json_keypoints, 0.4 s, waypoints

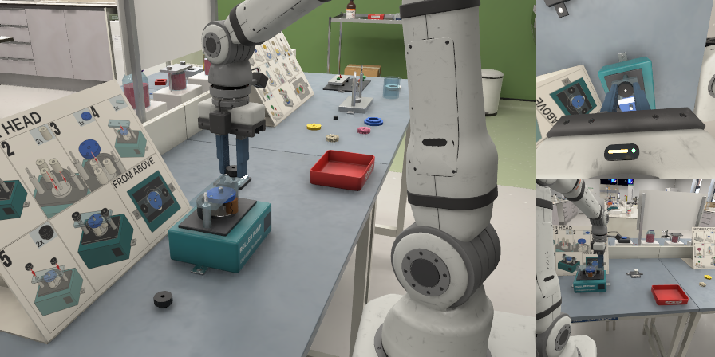R 428 -168 130, 0 0 -100, -98 20 0, 26. Camera 103 647 484, 28 -88 -39, -95 -30 -1
{"arm": {"points": [427.7, -167.7, 250.0, 450.6, -172.7, 130.0, 405.1, -163.6, 130.0]}}

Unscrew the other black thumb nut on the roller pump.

{"arm": {"points": [428.8, -168.8, 250.7, 435.1, -162.0, 130.7, 421.1, -176.3, 130.8]}}
